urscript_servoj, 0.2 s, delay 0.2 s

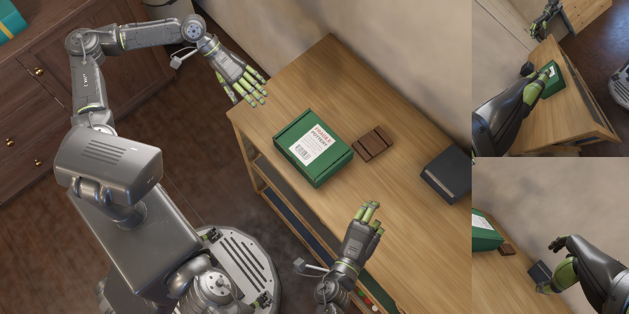R joints 46 89 -82 129 -59 -30 122, 449 -280 171, 71 16 -69, 60 38 70, 80, tips 15 -1 125, 24 94 125, 7 94 126, -10 40 66, -22 39 60. L joints 74 70 -81 100 123 -59 -67, 438 251 150, 7 -14 -99, -13 98 -15, 30, tips 55 -104 75, 27 -143 97, 4 -153 102, -17 -147 96, -40 -123 85. Torso joints 450. Base. Camera 129 -442 1450, 13 37 -92, 78 -61 -14
servoj([0.8028, 1.5565, -1.4243, 2.2532, -1.0326, -0.5303, 2.1223]) # right
rq_move(43) # right
set_thumb([0.015, -0.001, 0.125]) # right
set_index([0.024, 0.094, 0.125]) # right
set_middle([0.007, 0.094, 0.126]) # right
set_ring([-0.010, 0.040, 0.066]) # right
set_little([-0.022, 0.039, 0.060]) # right
servoj([1.2949, 1.2208, -1.4149, 1.7461, 2.1474, -1.0227, -1.1620]) # left
rq_move(176) # left
set_thumb([0.055, -0.104, 0.075]) # left
set_index([0.027, -0.143, 0.097]) # left
set_middle([0.004, -0.153, 0.102]) # left
set_ring([-0.017, -0.147, 0.096]) # left
set_little([-0.040, -0.123, 0.085]) # left
set_torso([0.450])
set_base([0.000, 0.000, 0.0000])

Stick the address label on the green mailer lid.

servoj([0.8029, 1.5573, -1.4245, 2.2542, -1.0326, -0.5311, 2.1219]) # right
set_middle([0.007, 0.095, 0.126]) # right
set_ring([-0.010, 0.041, 0.065]) # right
set_little([-0.021, 0.039, 0.060]) # right
servoj([1.2979, 1.2223, -1.4140, 1.7457, 2.1464, -1.0291, -1.1585]) # left
rq_move(177) # left
set_base([0.000, 0.000, 0.0002])
